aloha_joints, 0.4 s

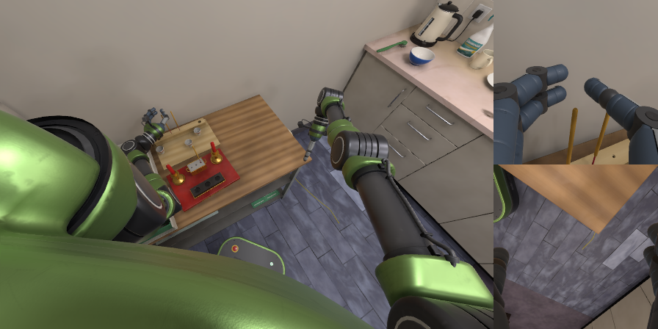R joints -12 61 15 9 -115 13, 664 -77 169, 0 0 -100, 100 0 0, 126, tips 0 -75 146, 12 74 147, -12 74 147. L joints 60 16 66 91 -74 -7, 554 664 225, 90 44 -2, 44 -90 0, 16, tips 0 17 145, 12 -16 147, -12 -16 147. Torso joints 704. Base. Camera 95 25 911, 44 17 -88, 35 -94 0
[1.040, 0.278, 1.153, 1.595, -1.288, -0.130, 0.12, 0.000, 0.017, 0.145, 0.012, -0.016, 0.147, -0.012, -0.016, 0.147, -0.216, 1.056, 0.266, 0.152, -2.005, 0.231, 1.00, 0.000, -0.075, 0.146, 0.012, 0.074, 0.147, -0.012, 0.074, 0.147, 0.704, 0.000, 0.000, 0.000]

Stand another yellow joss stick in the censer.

[1.037, 0.310, 1.013, 1.614, -1.287, -0.240, 0.13, 0.000, 0.017, 0.145, 0.012, -0.015, 0.147, -0.012, -0.016, 0.147, -0.216, 1.058, 0.263, 0.152, -2.004, 0.231, 1.00, 0.000, -0.075, 0.146, 0.012, 0.074, 0.147, -0.012, 0.074, 0.147, 0.704, 0.000, 0.000, 0.000]
